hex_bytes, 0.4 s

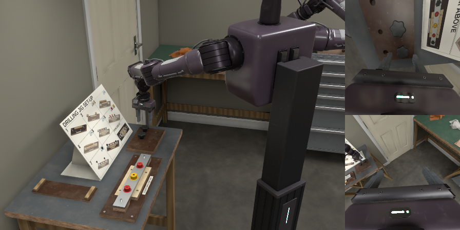R 528 452 1734, -58 66 48, 68 7 73, 110. L -152 884 1586, 0 100 0, -90 0 43, 56. Base. Camera 968, 0 47 88, 100 1 0

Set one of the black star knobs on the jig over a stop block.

8008008008008008000007F380380F8008008007D3800800800
